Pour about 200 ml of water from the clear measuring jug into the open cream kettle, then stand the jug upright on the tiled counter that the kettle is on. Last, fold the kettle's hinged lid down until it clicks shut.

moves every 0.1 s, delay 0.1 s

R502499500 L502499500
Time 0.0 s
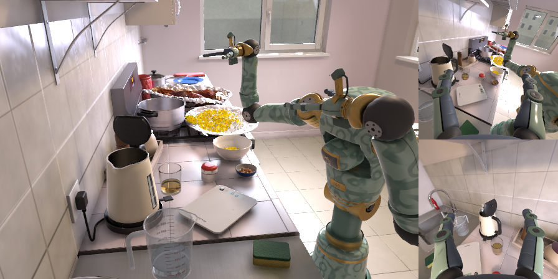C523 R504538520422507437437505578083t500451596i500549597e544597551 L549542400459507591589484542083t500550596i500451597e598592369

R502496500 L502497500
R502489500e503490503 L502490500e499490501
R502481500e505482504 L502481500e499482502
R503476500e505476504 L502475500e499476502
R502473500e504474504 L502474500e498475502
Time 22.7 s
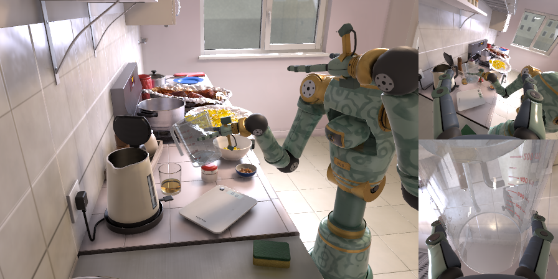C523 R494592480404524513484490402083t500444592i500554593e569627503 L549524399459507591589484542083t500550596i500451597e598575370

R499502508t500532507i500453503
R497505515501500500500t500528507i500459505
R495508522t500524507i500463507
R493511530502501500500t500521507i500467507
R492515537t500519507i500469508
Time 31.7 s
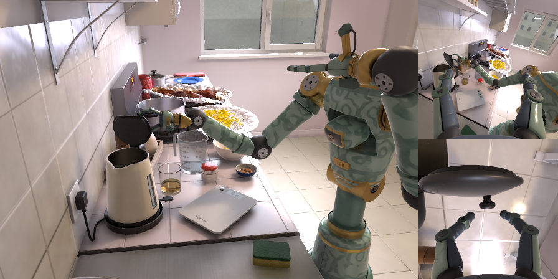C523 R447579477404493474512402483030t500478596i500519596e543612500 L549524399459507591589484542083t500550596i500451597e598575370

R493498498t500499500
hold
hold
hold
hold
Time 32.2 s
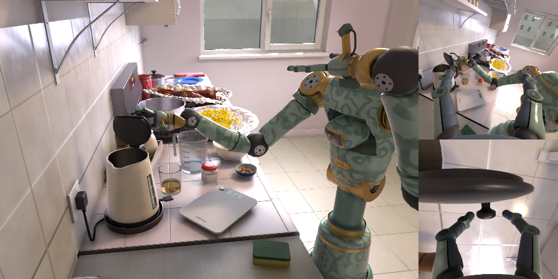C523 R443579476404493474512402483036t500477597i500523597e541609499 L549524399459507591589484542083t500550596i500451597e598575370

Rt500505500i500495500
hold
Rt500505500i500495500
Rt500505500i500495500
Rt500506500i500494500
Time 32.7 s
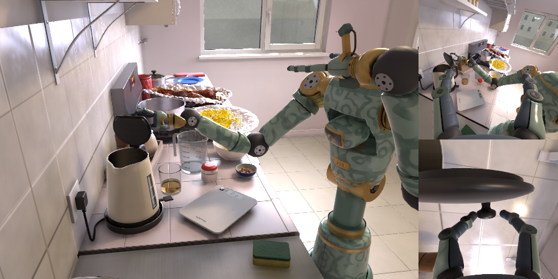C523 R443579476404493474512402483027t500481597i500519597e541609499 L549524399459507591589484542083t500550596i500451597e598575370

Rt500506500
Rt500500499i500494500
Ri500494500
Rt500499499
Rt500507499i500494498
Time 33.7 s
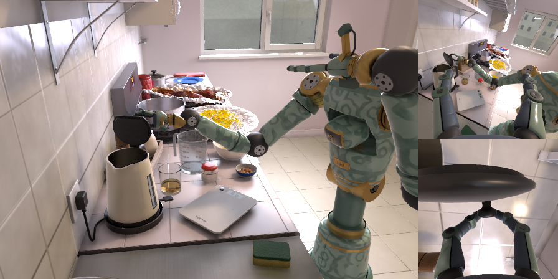C523 R443579476404493474512402483015t500486596i500512597e541609499 L549524399459507591589484542083t500550596i500451597e598575370

Rt500512496
hold
Rt500513495i500483492
R501499499501500500500i500482492
R501499498503499500500i500482491
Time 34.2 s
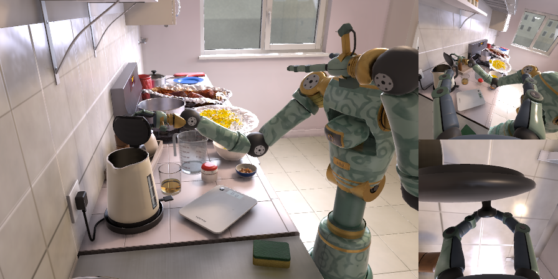C523 R443579476404493474512402483015t500486597i500511597e541609499 L549524399459507591589484542083t500550596i500451597e598575370

R501498497506499499500t500513495i500481491
R501498496508499498500t500514494
R501498494511499498500i500480490
R500498492513498498500
R500499491515497497500t500514494i500479489e493492500
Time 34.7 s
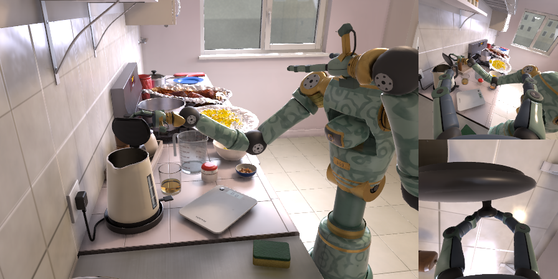C523 R442579473404500472510406468014t500486596i500512597e538606501 L549524399459507591589484542083t500550596i500451597e598575370

R500500490516498497500t500515494e492491499
R500500490516498496500i500478488e492490500
R500501491516498496500t500515493
R500502491516498496500t500516493i500475486
R500502491516498496500t500517492i500474485
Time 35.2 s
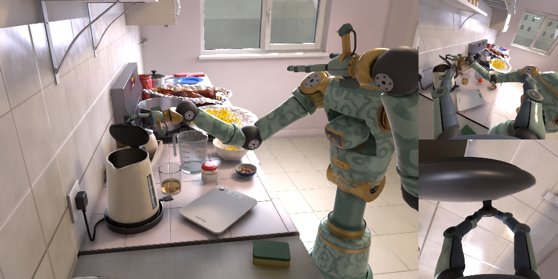C523 R442579467406515470506419442014t500487596i500512597e534601501 L549524399459507591589484542083t500550596i500451597e598575370

R501503491516498496500t500518491i500472482
R501504491516498496500
R500504491515498496500
R501504492515498495500
R501505493516499495500
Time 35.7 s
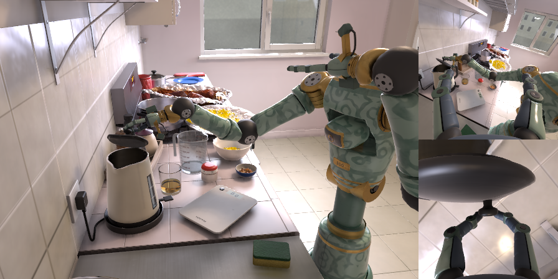C523 R441582462409531473503440420013t500488596i500512597e531596499 L549524399459507591589484542083t500550596i500451597e598575370

R501506493516499496500
R501507493516499496500
R501507494516499495500
R501507494516499495500
R501507495515499495500
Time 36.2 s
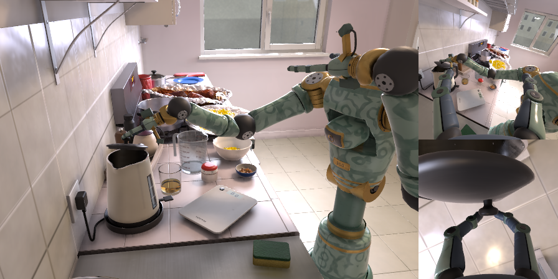C523 R440585458412544482501464407013t500488596i500512597e529591496 L549524399459507591589484542083t500550596i500451597e598575370

R501507496514500495500
R501507497513500496500
R502506498511500496500
R502505499510500497500
R502505500508500498500
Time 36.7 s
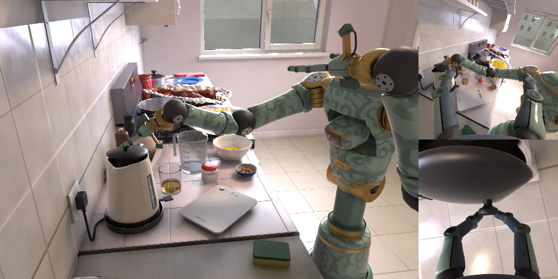C523 R440589455416554494500489401013t500488596i500512597e527585490 L549524399459507591589484542083t500550596i500451597e598575370

R502504500506500498500
R502505501504500498500
R502506502
R502507502501500499500
R502507502
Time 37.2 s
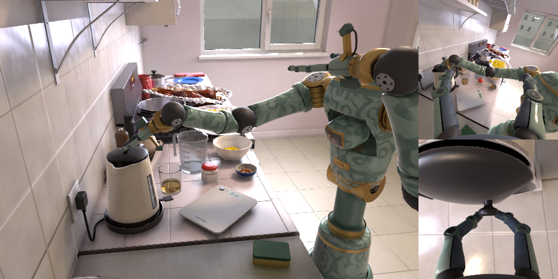C523 R440591454417556500500499400014t500488596i500513597e527583488 L549524399459507591589484542083t500550596i500451597e598575370

hold
hold
R501499502500500500500
hold
hold
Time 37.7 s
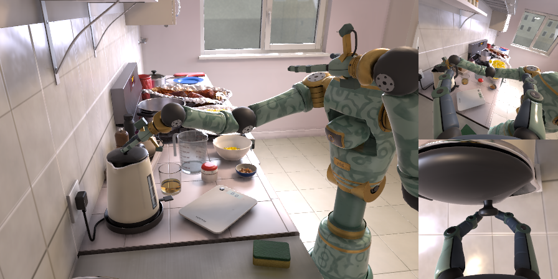C523 R439591454417556500500501400013t500488596i500512597e527583488 L549524399459507591589484542083t500550596i500451597e598575370

hold
R502499502
hold
hold
hold
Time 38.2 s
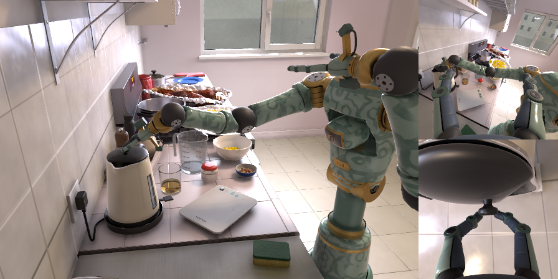C523 R439591454417556500500501400013t500488596i500512596e527583488 L549524399459507591589484542083t500550596i500451597e598575370

hold
hold
hold
hold
hold
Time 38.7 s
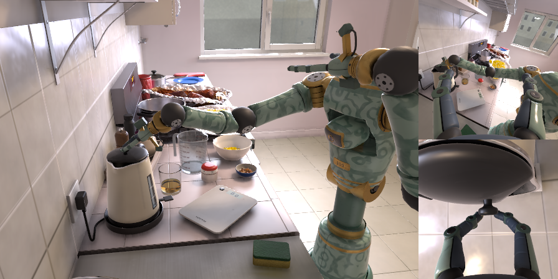C523 R439591454417556500500500400013t500488596i500512596e527583488 L549524399459507591589484542083t500550596i500451597e598575370

R502503502500500499500t500510496i500481491
R503507503500500498500t500502499i500496499
R503507503t500498500i500501500
R502506503500501498500t500497500i500503500
Rt500492500i500506500
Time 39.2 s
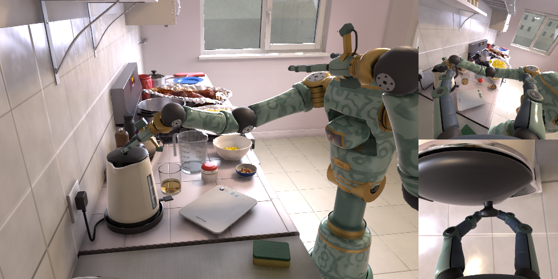C523 R440592454418557500500500400017t500487596i500515597e527583488 L549524399459507591589484542083t500550596i500451597e598575370

R502503502t500478500i500519499
R504497502t500471500i500530499
R506493501t500476500i500525500
R509489501i500515499
R512485501
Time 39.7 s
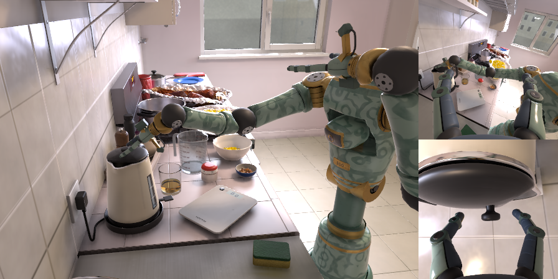C523 R441592454419558501499500400075t500457597i500543597e527584489 L549524399459507591589484542083t500550596i500451597e598575370

R516479501
R519475501
R521473501
R520473502
R517477502
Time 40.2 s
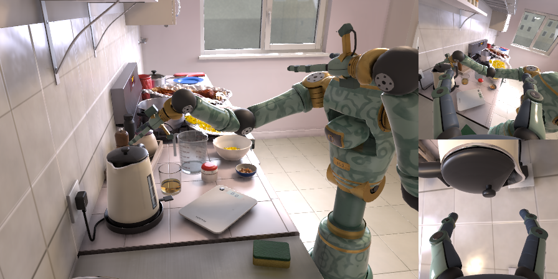C523 R450580454419558501500500400080t500455596i500545597e527585491 L549524399459507591589484542083t500550596i500451597e598575370

R513482501
R509488501
R506493501
R504496501
hold
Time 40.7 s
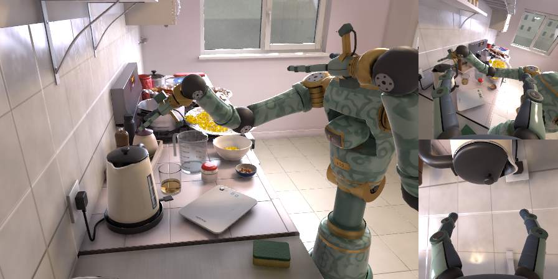C523 R455573454419558501499500400080t500455596i500545597e527584491 L549524399459507591589484542083t500550596i500451597e598575370

hold
hold
hold
hold
hold
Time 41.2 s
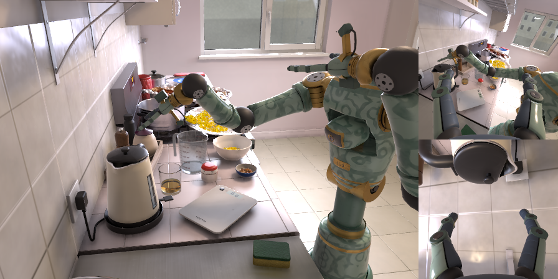C523 R455573454419558501499500400080t500455596i500545597e527584491 L549524399459507591589484542083t500550596i500451597e598575370

hold
hold
hold
hold
hold
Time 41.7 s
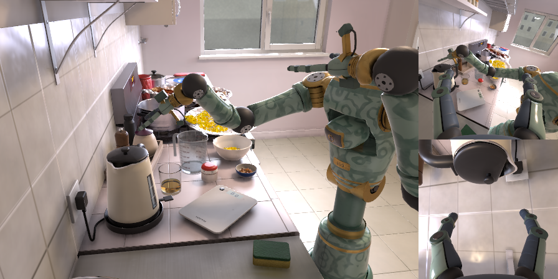C523 R455573454419558501499500400080t500455596i500545597e527584491 L549524399459507591589484542083t500550596i500451597e598575370

hold
hold
hold
hold
hold
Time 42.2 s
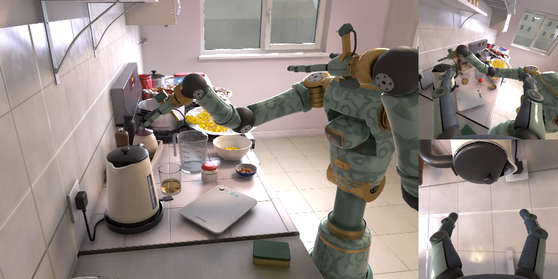C523 R455573454419558501499500400080t500455596i500545597e527584491 L549524399459507591589484542083t500550596i500451597e598575370

done
